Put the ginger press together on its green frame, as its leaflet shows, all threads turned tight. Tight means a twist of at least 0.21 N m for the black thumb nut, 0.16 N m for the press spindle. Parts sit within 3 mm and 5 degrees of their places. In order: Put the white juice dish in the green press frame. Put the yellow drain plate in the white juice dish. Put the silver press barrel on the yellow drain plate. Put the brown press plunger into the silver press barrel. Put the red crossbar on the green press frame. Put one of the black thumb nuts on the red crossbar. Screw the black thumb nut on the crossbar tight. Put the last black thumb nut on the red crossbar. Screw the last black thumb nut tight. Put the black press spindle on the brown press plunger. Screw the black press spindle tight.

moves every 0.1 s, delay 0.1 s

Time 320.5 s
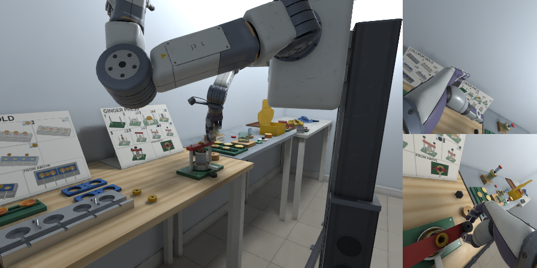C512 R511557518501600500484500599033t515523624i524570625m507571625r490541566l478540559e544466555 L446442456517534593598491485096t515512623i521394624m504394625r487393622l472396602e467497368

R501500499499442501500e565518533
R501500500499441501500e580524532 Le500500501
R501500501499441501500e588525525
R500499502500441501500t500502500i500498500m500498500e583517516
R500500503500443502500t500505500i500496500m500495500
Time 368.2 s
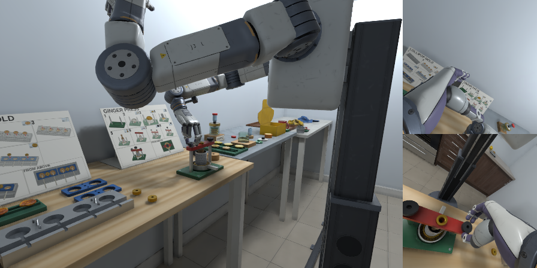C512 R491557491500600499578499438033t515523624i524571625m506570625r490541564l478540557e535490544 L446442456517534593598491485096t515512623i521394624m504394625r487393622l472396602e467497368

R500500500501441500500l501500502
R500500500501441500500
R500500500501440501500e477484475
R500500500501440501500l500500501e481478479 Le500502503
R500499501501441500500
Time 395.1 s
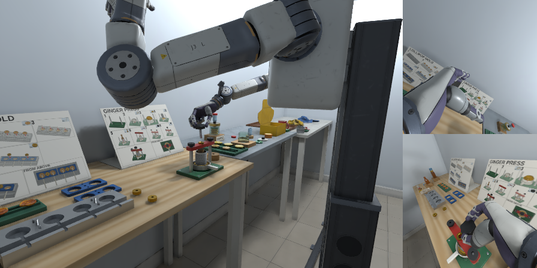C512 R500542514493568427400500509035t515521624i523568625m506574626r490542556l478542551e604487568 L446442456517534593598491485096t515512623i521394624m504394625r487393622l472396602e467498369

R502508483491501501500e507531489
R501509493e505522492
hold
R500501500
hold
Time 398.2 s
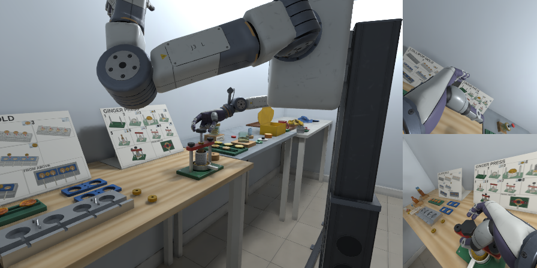C512 R502545505466559427408494538056t515511624i524582625m506583625r490540562l479540556e619509557 L446442456517534593598491485096t515512623i521394624m504394625r487393622l472396602e467498369

R499500500503499500500r500500502l500500502
R499499500508496499500r500500502
R499498499512494498500r500500502
R498498498515492497500
R498498498517492496500r500500501
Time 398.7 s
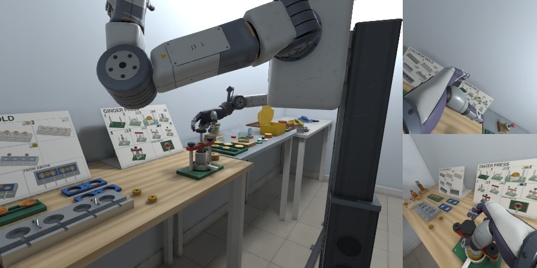C512 R502545506471567432406492532057t515511624i523582625m506582625r490540565l478539559e617509558 L446442456517534593598491485096t515512623i521394624m504394625r487393622l472396602e467498369

R498498498518491496500
R498499498517492496500
R498499497517491496500
R498499497517491496500
R498499497517491496500
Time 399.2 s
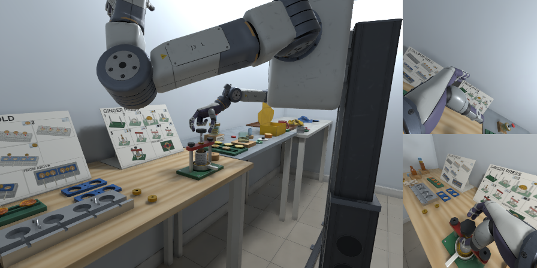C512 R501545505484586451402490515057t515511624i523582625m506582625r490540566l478539559e610510559 L446442456517534593598491485096t515512623i521394624m504394625r487393622l472396602e467498369

R498499497517492497500
R499499497517492497500
R499499497517491496500
R499500497518491496500
R498500496517491496500
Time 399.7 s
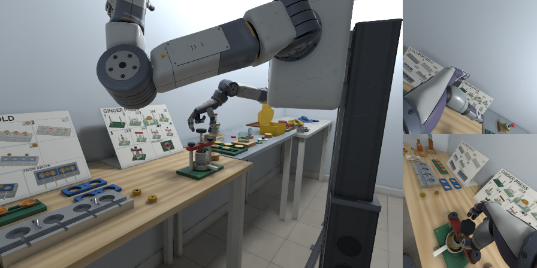C512 R501545505494597476400494499057t515511624i523582625m506582625r490540566l478539559e600511560 L446442456517534593598491485096t515512623i521394624m504394625r487393622l472396602e467498369

R498500497517492497500
R499500497514493497500
R500500498510495498500t500503500i500498500m500498500
R500500499506489499500t500505500
R500500500502479500500t500502500
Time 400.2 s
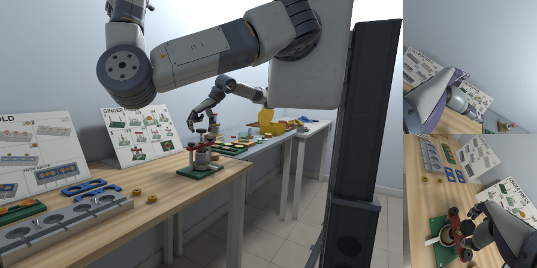C512 R501545504500600499401500484053t515513624i523581625m506581625r490540566l478539559e589513559 L446442456517534593598491485096t515512623i521394624m504394625r487393622l472396602e467498369

R500500500500480500500t500505500i500497500m500497499
R500500500499489500500t500500501i500499500m500499500
R500500500500497500500t500499500
hold
hold
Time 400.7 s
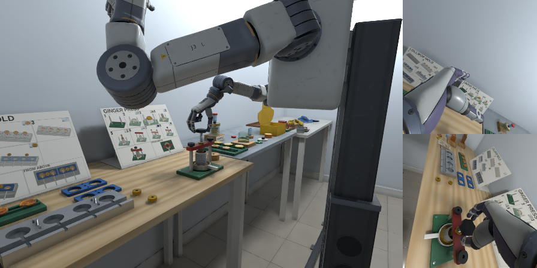C512 R501545504500600500406500466051t515514624i523579625m506580625r490540566l478539559e590510561 L446442456517534593598491485096t515512623i521394624m504394625r487393622l472396602e467498369

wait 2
Rt500505500i500496500m500495500
hold
Rt500505500i500496500m500495500
Rt500499500i500496500m500495500
Ri500496500m501495500
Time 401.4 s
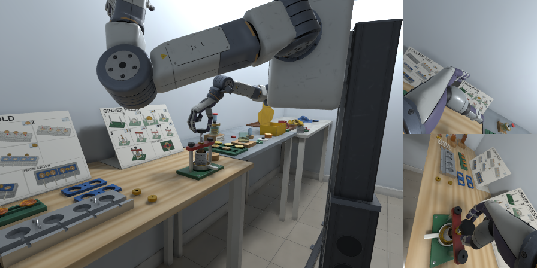C512 R501545504500600500406500466042t515516624i523574625m506573625r490540566l478539559e590510561 L446442456517534593598491485096t515512623i521394624m504394625r487393622l472396602e467498369

Ri500496500m501498500
Ri500496500m500501499
Ri500499500
Rt501510499i500497500m500495499r500500499
Rt501520497i499492499m500489498r500500497l501500497
Rt502526494i499488497m500486496
Rt502522495i499490497m499489496r500500497
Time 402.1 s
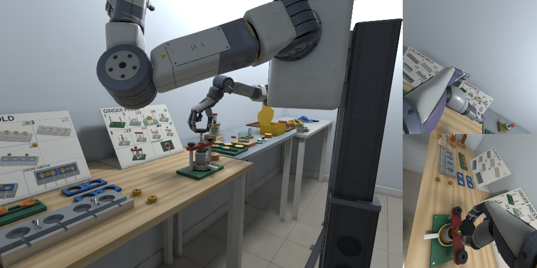C512 R501545504500600500406500466039t515518624i524571625m506571625r490540565l479539558e590510561 L446442456517534593598491485096t515512623i521394624m504394625r487393622l472396602e467498369

Rt501517497i499492498m499491497r500500497l501500498
Rl501501498
Rr500500497l500500498
Rl500500498
R500501500500511500500r500501497l500500498e499509495
R500501500500532499500
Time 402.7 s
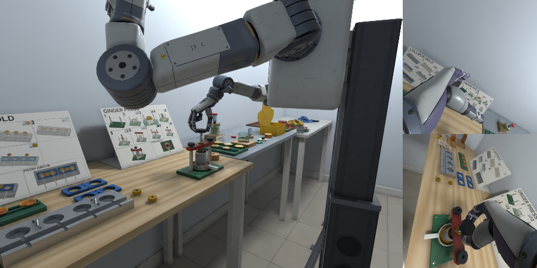C512 R501545504500600500406500466038t515518624i523571625m506571625r490540559l479540554e590510561 L446442456517534593598491485096t515512623i521394624m504394625r487393622l472396602e467498369

R500501500500550499500
R500501500500558500500t502519496i499491498m500490497r499501498l500501499
R501501499501560500500t503522495i499490498m500489497e459526474
R501501499501560499500t503525494i499489497m500488496r500501499l500501499e446509481
R500501499501552499500t503524494i499488497m500487496r500502499l500501499e446495488
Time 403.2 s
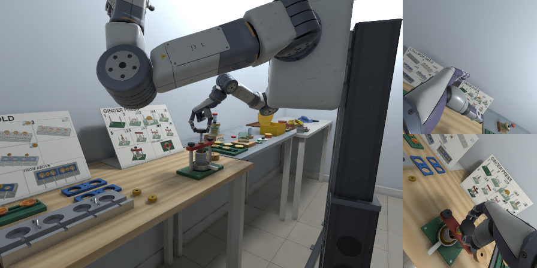C512 R501546504500600499407501538038t514519624i523571625m506571625r490542556l479541552e581521552 L446442456517534593598491485096t515512623i521394624m504394625r487393622l472396602e467498369

R500500497501537500500e452477501
R500500497500525500500e457456513
R501500498500520499500e459444517
R501500499500519499500t506522495m500485495e463446511
R500500499500519499500e467453504
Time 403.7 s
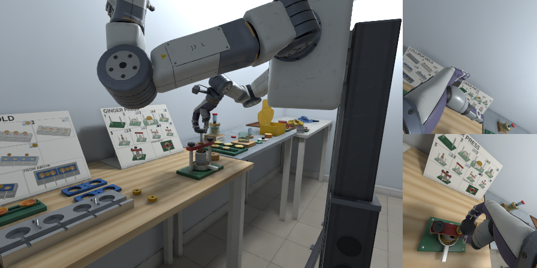C512 R501546505499600499446500584037t513520624i524571625m506572625r490543556l478542551e559508553 L446442456517534593598491485096t515512623i521394624m504394625r487393622l472396602e467498369

R500501498500523499500e466456498
R500501498499535499500e459452489
R500501499499548499500e457453482
R500501498500556499500e461459479
R500501498500559499500e469463480
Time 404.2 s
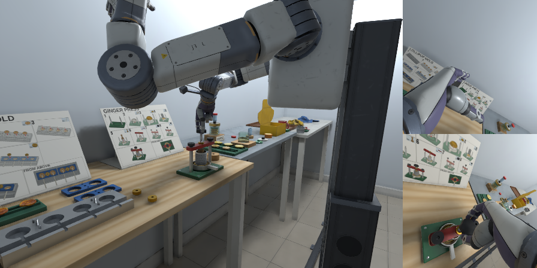C512 R501546505500600499492501600037t515519624i524571625m507572625r490543556l478542551e541486551 L446442456517534593598491485096t515512623i521394624m504394625r487393622l472396602e467498369

R500501498500559499500e475464481
R499501498500560499500e481461485
R499500498500560499500e488465488 Le500501500
R499500498499560500500e498481498
R498500499499560500500
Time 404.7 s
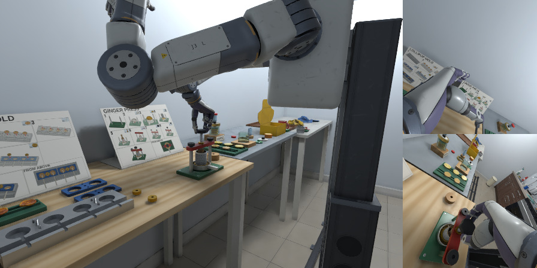C512 R501546505500600500577499564037t516519624i524572625m507571625r490543556l478542551e530468542 L446442456517534593598491485096t515512623i521394624m504394625r487393622l472396602e467498368

R498501499499560500500
R498501499500560500500
R498501499500560500500
R498500499500559500500
R499500500499560500500t500523495i498487497m499487496
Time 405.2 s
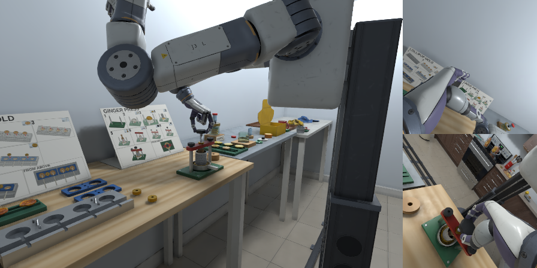C512 R501546504500600500596500471037t517519624i524572625m507571625r490543556l478542551e537470550 L446442456517534593598491485096t515512623i521394624m504394625r487393622l472396602e467498368

R499501500499559500500
R499501500500559500500t499519496i498489498m499489497
R499501500500560500500t499517497i499490498m500490497
R499501500500559500500t499513498i499493499m500493498
R499501500500559500500t500504499i500498499m500498499
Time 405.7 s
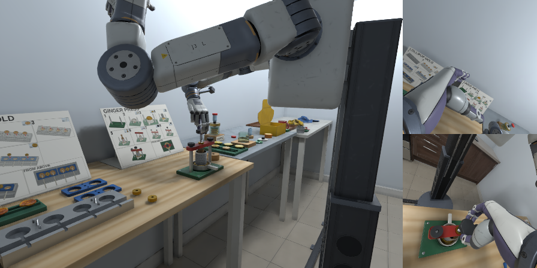C512 R501546504501600500529500404038t517519624i524571625m506571625r490543556l478542551e557472562 L446442456517534593598491485096t515512623i521394624m504394625r487393622l472396602e467498368

R499501500500553500500t501499500i500502500m500501500
R499500500499535501500t501497500i500504500m500503500
Rt501496500i500506500m500506500
Rt500496500i500506500m500507500r500499502l500499501
Rt499498500m500505500r500498506l501498505
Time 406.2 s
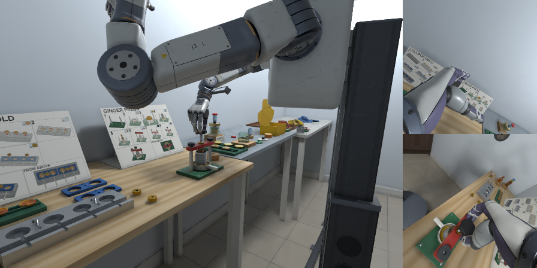C512 R501546504500600500460500408045t517515624i524576625m506575625r490543556l478542551e571468568 L446442456517534593598491485096t515512623i521394624m504394625r487393622l472396602e467498368

Rt499500500m500502500r500498504l500498504
R500500500500487500500t499501500r500499506l501498504
R501501500500466500500r500499505l501498503
R500501500500448500500
R499500499500442500500r500500502l500500502e454507483
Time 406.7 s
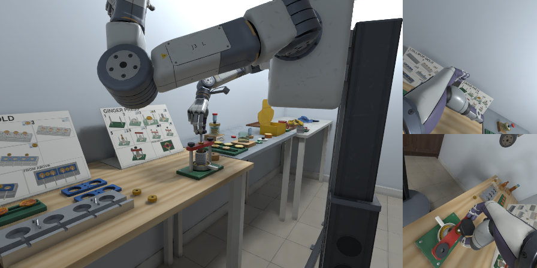C512 R501547504500600500478500403051t516514624i524579625m507580625r490540564l479538557e569470567 L446442456517534593598491485096t515512623i521394624m504394625r487393622l472396602e467498368

R498500499500441500500r500500501
R499499499500441500500r500500501
R500499500500441499500l500501501
R501500500500441500500
R500500500500441500500
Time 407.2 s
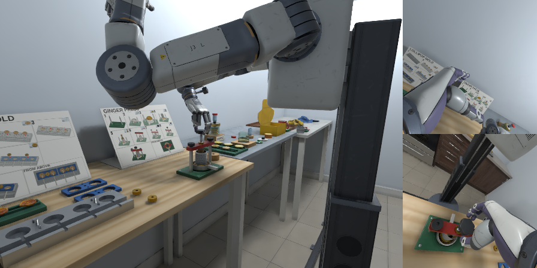C512 R501547504500600499568500426051t515514624i524579625m507580625r490540566l478538559e547473557 L446442456517534593598491485096t515512623i521394624m504394625r487393622l472396602e467498369

R500500500501441500500e467493474
R499500501501441500500
R500500500501441500500
R500500500501441500500e481485481
R500500500501440501500e483473481
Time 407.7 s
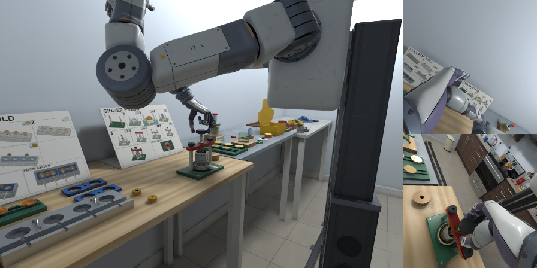C512 R501547504500600499599500514051t515514624i524579625m507580625r490540566l478539559e533470545 L446442456517534593598491485096t515512623i521394624m504394625r487393622l472396602e467498369

R500500500500441501500
R500500500500442500500
R500500500500441499500e500481497
R500499501500441500500
R501500500500442500500e511485509
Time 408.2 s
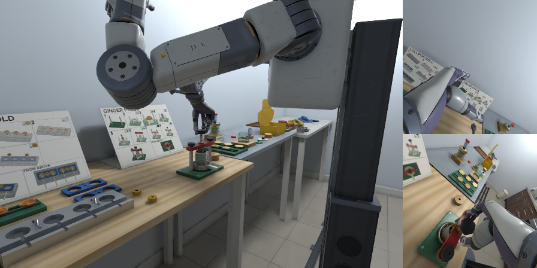C512 R501547504500600499542500591051t515514624i524579625m507580625r490540566l478539559e529460540 L446442455517534593598491485096t515512623i521394624m504394625r487393622l472396602e467498369

R501500500500442500500
R500500500500442500500
R500499500500442501500e529486524
R500500500499442500500e543502536
R501500499499441500500e559522546
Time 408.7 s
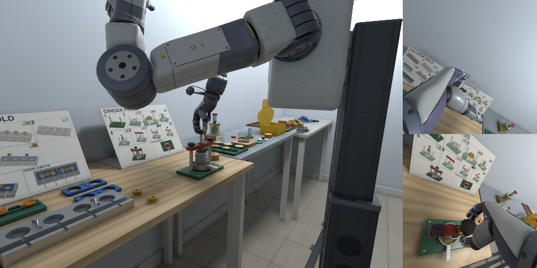C512 R501547504501600500449501586051t515514624i524579625m507580625r490540566l478539559e537452547 L446442456517534593598491485096t515512623i521394624m504394625r487393622l472396602e467498369

R500501501499442501500e572535548
R500500502499442501500t500501500i500499500m500499500e573530539
R500500503500442501500t500505500i500495500m500495500
R500500501499441501500
R499500500499455501500t499505500i500495500m500495500
